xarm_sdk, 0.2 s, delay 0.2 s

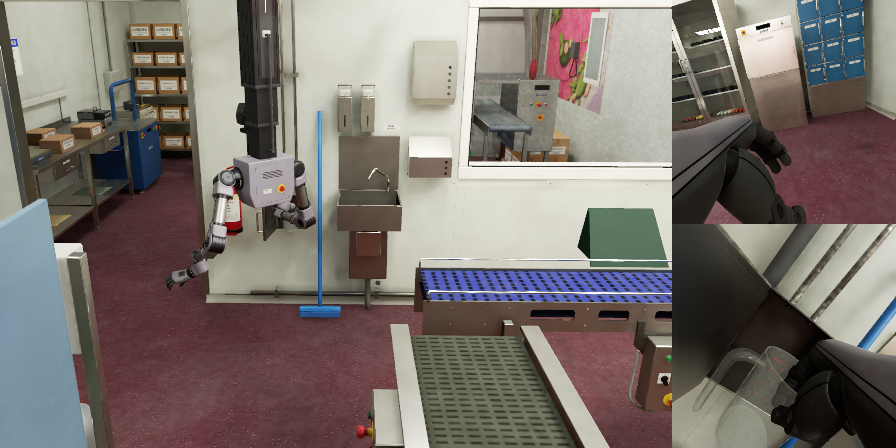R 496 -472 806, 28 -29 -91, 65 -64 41, 0, tips 15 40 124, 21 53 125, 5 52 124, -12 43 56, -28 40 51. L 280 451 642, 52 8 -85, -33 -90 -29, 46, tips 15 -16 124, 23 -77 125, 5 -77 126, -14 -78 121, -35 -78 109. Base. Camera -2803 1688 2116, 74 -58 -33, -62 -79 0
right.set_servo_cartesian([495.6, -471.6, 806.1, 155.9, 0.6, 45.1])
right.set_gripper_position(0)
right.move_thumb(14.9, 39.9, 123.5)
right.move_index(21.0, 53.2, 124.8)
right.move_middle(5.0, 52.1, 123.9)
right.move_ring(-11.8, 43.4, 55.6)
right.move_little(-27.7, 40.1, 50.9)
left.set_servo_cartesian([279.6, 450.5, 641.6, -161.5, -26.1, -28.6])
left.set_gripper_position(407)
left.move_thumb(14.7, -16.4, 124.3)
left.move_index(23.2, -77.4, 125.4)
left.move_middle(5.0, -77.5, 125.5)
left.move_ring(-13.5, -77.8, 121.4)
left.move_little(-34.5, -77.8, 109.4)
base.move(0.0, 0.0, 0.0)

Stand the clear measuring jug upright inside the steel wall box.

right.set_servo_cartesian([550.3, -519.1, 801.9, 155.9, 1.2, 45.1])
right.move_thumb(19.4, 70.3, 107.9)
right.move_index(19.0, 33.8, 115.0)
right.move_middle(5.0, 35.3, 113.0)
right.move_ring(-11.6, 43.5, 55.6)
right.move_little(-27.3, 39.4, 51.4)
left.set_servo_cartesian([280.3, 450.2, 641.7, -161.5, -26.1, -28.6])
left.set_gripper_position(409)
left.move_thumb(14.6, -16.7, 124.2)
left.move_index(23.4, -77.7, 125.2)
left.move_middle(5.0, -76.9, 125.4)
left.move_ring(-13.8, -77.7, 121.3)
left.move_little(-34.5, -78.0, 109.4)
